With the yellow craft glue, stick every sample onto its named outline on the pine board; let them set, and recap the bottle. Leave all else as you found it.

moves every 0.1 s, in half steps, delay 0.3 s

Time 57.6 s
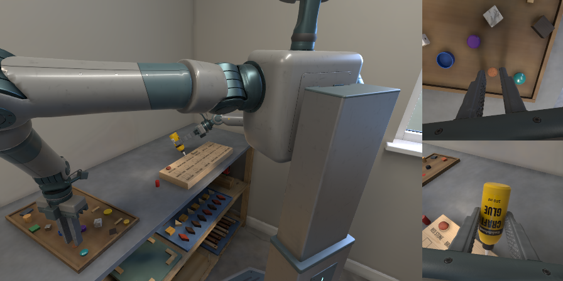C524 R453621518415550482495527596042e596585522 L391645372500600500598500480025e418513324

hold
hold
R502498500 L502502500
hold
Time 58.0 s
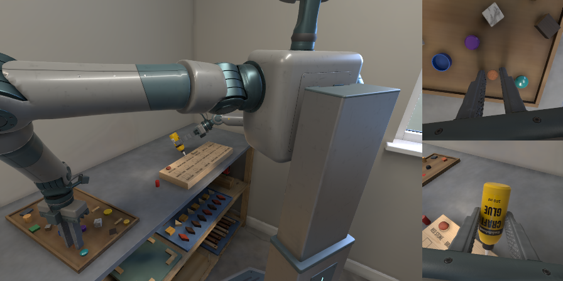C524 R453621518415549482495527596042e596585522 L391649372500600500598500480025e417514326

L502502500500500500491
hold
hold
hold
hold
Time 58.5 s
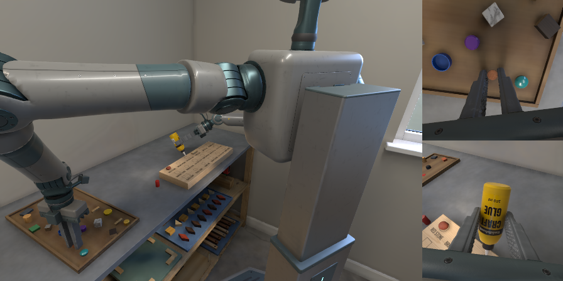C524 R453621518415549482495527596042e596585522 L391649372500600500598500480018e417515326

hold
L502486500
L502460500e516490477
L494438515500496500500
L484430539500488500500
L469446570500478500500
L454470597500470500500
L444490615500466500500
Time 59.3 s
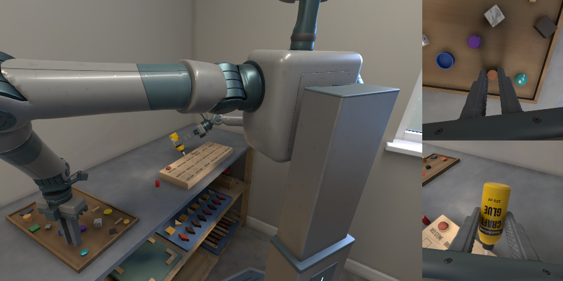C524 R453621518415550482495527596042e596585522 L391645373500600500598500480018e419513323

L439500622500464500500
L441502621500464500500
R504496497500498502500 L441502621500464502500
L445500617500464502500
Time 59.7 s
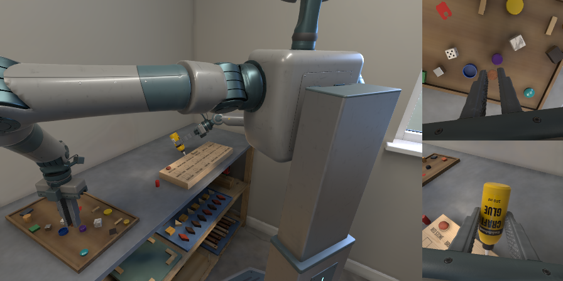C524 R453621518415549482495527596042e596585522 L384638387500600500600500495018e415517328

L448500610500466502500
L455500595500472502500
L466500573500478502500
R504496497 L480500548500486502500
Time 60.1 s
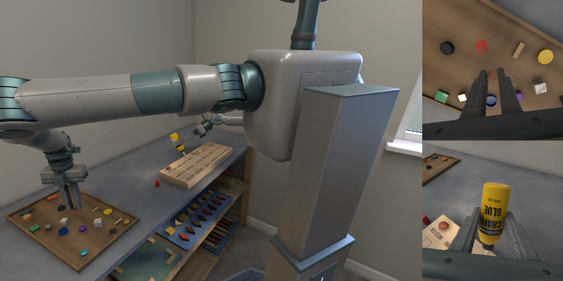C524 R453621518415549481495527596042e596585522 L374639407501600500599499515018e408525343

L490498524
hold
hold
hold
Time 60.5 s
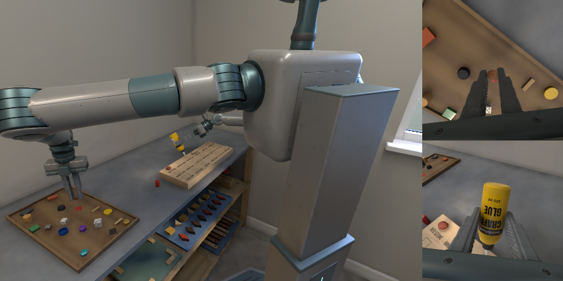C524 R453622518415549481494527596042e596585522 L367640420500600500596500529018e404531354

hold
L504516497500498500500
L504532497500496500500
L504542497
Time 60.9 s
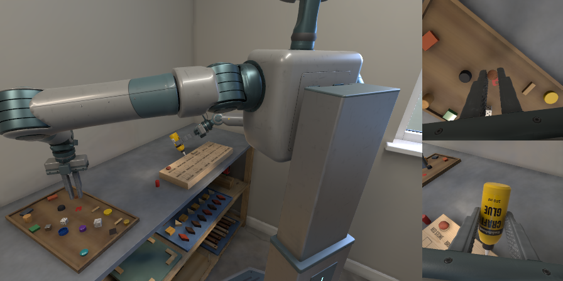C524 R453621518415549481494527596042e596585522 L367639422500600500595500530018e404532355

L502540498502496500500
L502532498
L502526498
hold
